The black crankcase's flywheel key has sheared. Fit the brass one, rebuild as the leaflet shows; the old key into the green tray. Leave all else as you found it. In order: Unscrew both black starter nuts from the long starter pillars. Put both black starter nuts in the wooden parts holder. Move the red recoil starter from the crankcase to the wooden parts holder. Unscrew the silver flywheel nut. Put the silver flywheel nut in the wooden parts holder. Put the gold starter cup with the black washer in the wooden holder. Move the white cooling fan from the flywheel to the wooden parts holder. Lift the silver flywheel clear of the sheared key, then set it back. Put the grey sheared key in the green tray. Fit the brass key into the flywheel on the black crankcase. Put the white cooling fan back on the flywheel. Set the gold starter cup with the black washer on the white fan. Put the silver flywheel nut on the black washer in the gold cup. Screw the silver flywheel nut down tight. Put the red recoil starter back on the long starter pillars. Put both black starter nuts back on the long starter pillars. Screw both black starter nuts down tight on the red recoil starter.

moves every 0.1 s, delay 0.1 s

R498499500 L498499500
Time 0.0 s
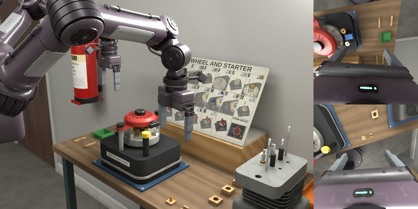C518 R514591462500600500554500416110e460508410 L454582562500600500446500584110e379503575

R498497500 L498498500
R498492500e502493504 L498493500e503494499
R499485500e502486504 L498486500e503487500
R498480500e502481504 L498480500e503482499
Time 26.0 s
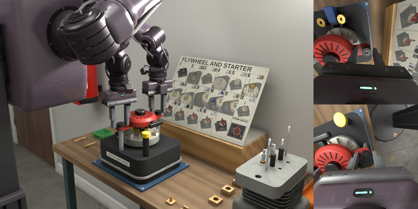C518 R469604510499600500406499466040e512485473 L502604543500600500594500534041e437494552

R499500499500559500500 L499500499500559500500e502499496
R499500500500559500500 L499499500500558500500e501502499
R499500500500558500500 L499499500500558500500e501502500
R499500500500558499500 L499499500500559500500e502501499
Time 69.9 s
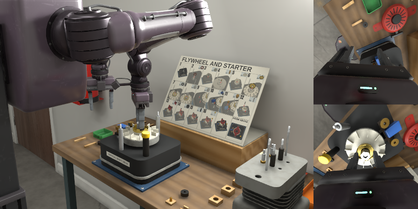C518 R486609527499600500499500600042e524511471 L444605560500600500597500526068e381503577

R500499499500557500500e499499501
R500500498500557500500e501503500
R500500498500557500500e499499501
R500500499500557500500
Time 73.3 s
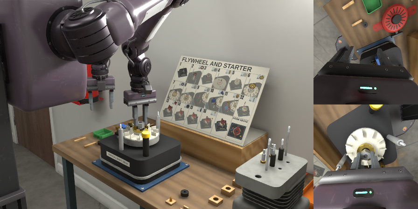C518 R486609527500600500422500437025e512490476 L445605560500600500597500526068e381502577

R499500499500443500500e501504501
R499500499500443500500e500501501
R499500499500443500500e500501501
R499500499500443500500
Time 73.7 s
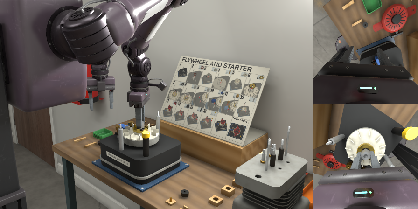C518 R486609527500600500499500400025e513490476 L444605560500600500597500526068e381502577

R499500499500447500517
R499500499500467500500
hold
hold
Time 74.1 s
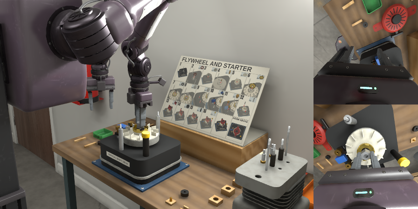C518 R486609527500600500548500412025e509487477 L444605560500600500597500526068e381502577

R499500499500500500500
hold
R500499499501504500500
R500499499501525500500
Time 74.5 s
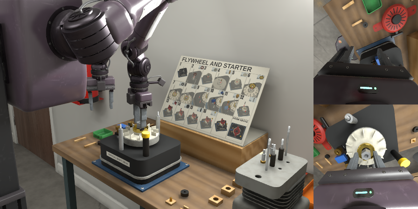C518 R485609527500600500546500411042e510487477 L444605560500600500596500526068e381502577

R501499498500546500500
R501500498500555500500
R500500498500557500500
R500499499500557500500
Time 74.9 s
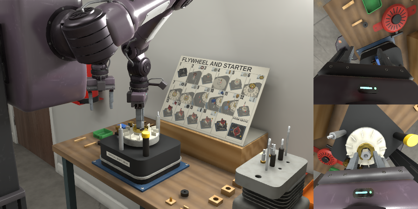C518 R486609527500600500470500404042e516494475 L445605560500600500597500526068e381502577

R500499499500557500500
R500500498500557500500
R500500498500557500500e508515497
R500499499500557500500
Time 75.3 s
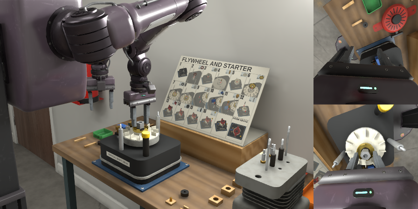C518 R486609527500600500408500462042e520501473 L444605560500600500597500526068e381502577

R500499499500556500500
R500500498500557499500
R500500498500557499500
R499500499500556500500
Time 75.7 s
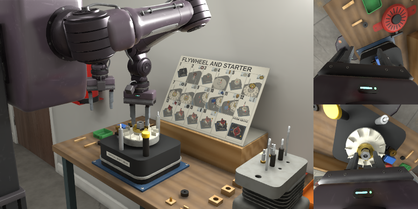C518 R486609527500600500411500546042e523509471 L444605560500600500597500526068e381502577

R500499499500557500500e503511498
R500499498500557500500e500501500
R500499498500557500500
R499500498500557500500e499499501
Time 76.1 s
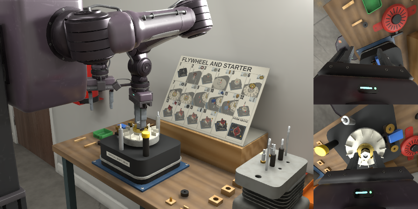C518 R486609527500600500478500598042e525512470 L444605560500600500597500526068e381502577

R500500498500557500500
R500499499500557499500e499500502
R500500499500557500500e500500501
R500499499500557500500e499497501
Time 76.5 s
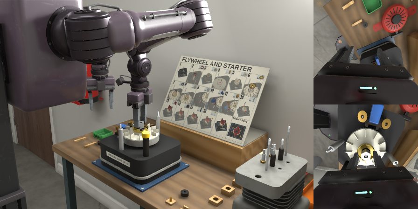C518 R486609527500600500561500580042e525511471 L444605560500600500597500526068e381502577

R500500498500557500500e500502500
R500499499500557500500e499500501
R500499498500553500474
R500499498500533500500e500502500
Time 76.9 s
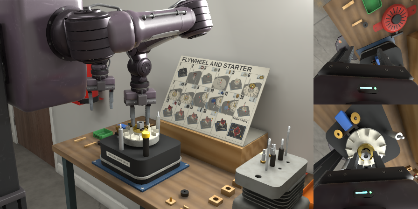C518 R486609527500600500600500507042e525512470 L444605560500600500597500526068e381502577

hold
hold
hold
hold
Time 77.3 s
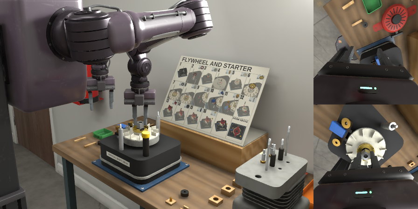C518 R486609527500600500600500497025e525511470 L444605560500600500597500526068e381503577

hold
hold
R499500499500476500500
R499500499500452500500
R499499499500444500500
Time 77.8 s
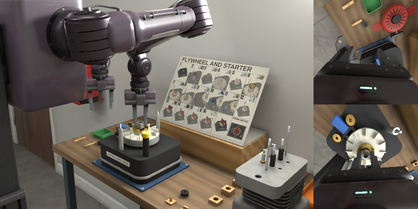C518 R486609527500600500594500533025e524509471 L445605560500600500597500526068e381503577

R499499499500443500500e494484504
R499500499500443500500
R499500499500443500500e492484505
R499500499500443500500
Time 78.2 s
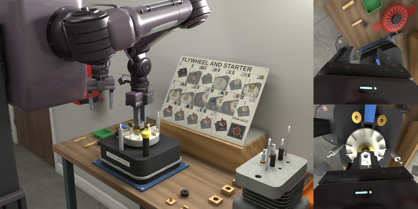C518 R486609527500600500536500593025e521502473 L444605560500600500597500526068e381503577

R499500499500443500500
R499500499500443500500e490484505
R499500499500443500500
R499500499500443500500e487484506
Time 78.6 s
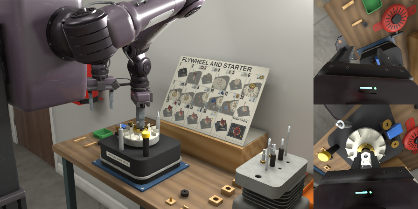C518 R486609527500600500451500587025e517495474 L445605560500600500597500526068e381502577

R499500499500443500500
R499500499500443500500e491491504
R499500499500443500500e496497502
R499500499500443500500e498500502
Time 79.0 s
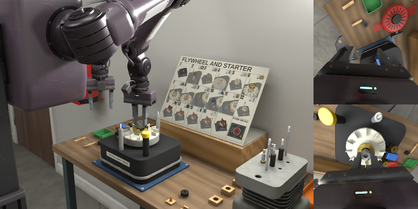C518 R486609527500600500402500519025e513490476 L444605560500600500597500526068e381503577

R499500499500443500500e499501502
R499500499500443500500e498500502
R499500499500443500500e498501502
R499500499500443500500e501504501
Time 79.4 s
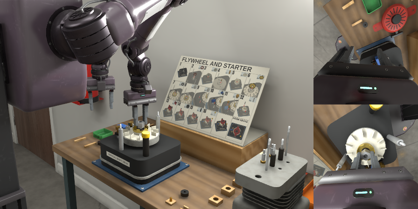C518 R486609527500600500422500437025e512489476 L444605560500600500597500526068e381503577

R499500499500443500500e501503501
R499500499500443500500e499501502
R499500499500443500500e500504502
R499500499500443500500
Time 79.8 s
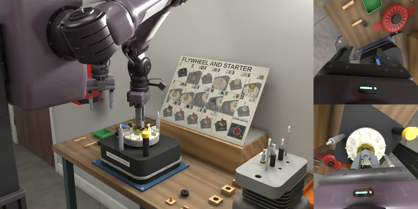C518 R486609527500600500499500400025e513490476 L444605560500600500597500526068e381502577

R499500499500447500517
R499500499500467500500
R499500499500489500500
hold
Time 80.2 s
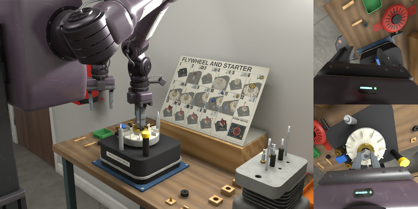C518 R486609527500600500548500412025e510486477 L444605560500600500597500526068e381502577

hold
hold
R500499499500504500500
R500499499500524500500
